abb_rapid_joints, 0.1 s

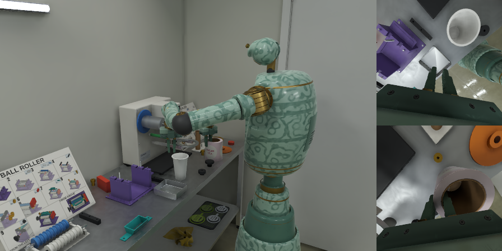R joints 65 38 -83 94 95 -96 -64, 462 -195 869, 1 0 -100, -51 -86 0, 18. L joints 77 46 -80 101 111 -108 30, 471 232 975, 0 0 -100, -85 -52 0, 16. Torso joints 385. Base. Camera -286 1433 1520, 46 -84 -28, -88 -48 -1
T_ROB_R: MoveAbsJ [65.4,38.5,-83.0,93.8,94.6,-95.6,-64.3], vmax, fine, tool0;
T_ROB_R: g_MoveTo 18.5;
T_ROB_L: MoveAbsJ [76.6,46.3,-80.1,100.9,111.5,-107.7,29.5], vmax, fine, tool0;
T_ROB_L: g_MoveTo 15.5;
Set_torso [384.8];
Set_base [0.0,0.0,0.0];

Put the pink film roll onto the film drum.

T_ROB_R: MoveAbsJ [65.7,38.7,-83.0,94.5,94.8,-95.8,-63.7], vmax, fine, tool0;
T_ROB_R: g_MoveTo 0.0;
T_ROB_L: MoveAbsJ [76.6,46.4,-80.1,101.0,111.4,-107.7,29.6], vmax, fine, tool0;
